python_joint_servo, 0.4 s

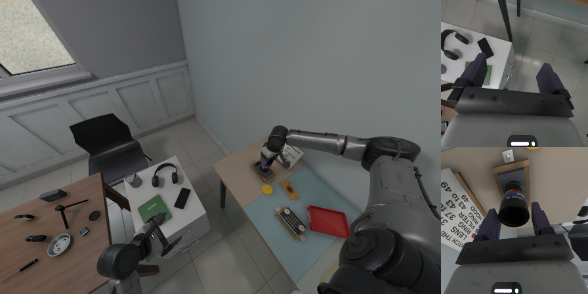R joints 7 80 -27 103 75 -73 -151, 380 -531 133, 0 0 -100, 18 98 0, 58. L joints 11 2 -19 116 43 -97 122, 426 17 163, 13 -68 -72, -98 0 -18, 94. Torso joints 555. Base. Camera 217 -51 769, 48 -42 -77, -66 -75 0
right.servo_j([0.120, 1.397, -0.472, 1.804, 1.312, -1.275, -2.641])
right.gripper.move(0.058)
left.servo_j([0.199, 0.040, -0.334, 2.026, 0.748, -1.688, 2.134])
left.gripper.move(0.094)
torso.move(0.555)
base.move(0.000, 0.000, 0.000)

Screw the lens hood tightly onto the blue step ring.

right.servo_j([0.122, 1.398, -0.474, 1.803, 1.313, -1.274, -2.689])
right.gripper.move(0.055)
